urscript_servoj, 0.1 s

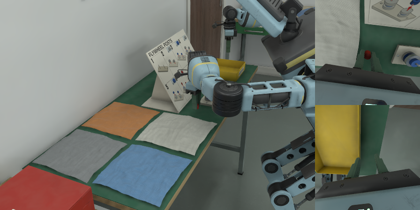R joints 126 101 -76 111 95 -105 13, 342 -560 104, -1 -1 -100, -4 -100 1, 41. L joints 124 21 -84 97 -90 96 -131, 511 58 50, 0 0 -100, -44 -90 0, 19. Torso joints 290. Base. Camera 487 1354 721, 13 -88 -46, -99 -13 -4
servoj([2.1908, 1.7635, -1.3203, 1.9371, 1.6624, -1.8368, 0.2252]) # right
rq_move(160) # right
servoj([2.1601, 0.3728, -1.4607, 1.6890, -1.5723, 1.6785, -2.2778]) # left
rq_move(211) # left
set_torso([0.290])
set_base([0.000, 0.000, 0.0000])

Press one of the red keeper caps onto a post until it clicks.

servoj([2.1907, 0.3055, -1.4395, 1.6732, -1.5412, 1.7072, -2.2231]) # left
rq_move(255) # left
set_base([0.000, 0.000, 0.0001])
